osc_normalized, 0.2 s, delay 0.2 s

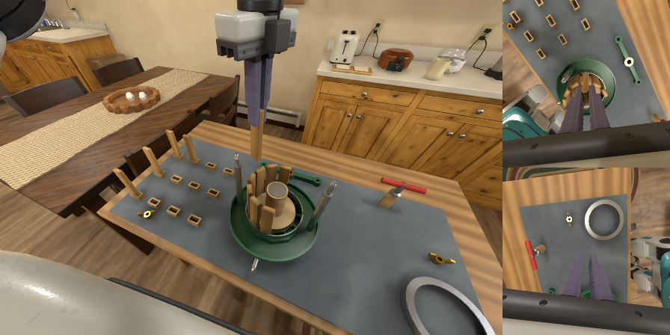R 380 -330 313, 0 0 -100, -93 36 0, 12. L 463 108 333, 0 0 -100, 88 -47 0, 10. Base. Head 17 46. Camera 147 24 520, 67 21 -72, 29 -96 0

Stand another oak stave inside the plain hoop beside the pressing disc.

[0.000, 0.000, 0.000, 0.000, 0.000, 0.000, 0.82, -0.004, -0.264, -0.031, 0.000, 0.004, -0.074, 1.00, 0.000, 0.000, 0.000, 0.000, 0.000]
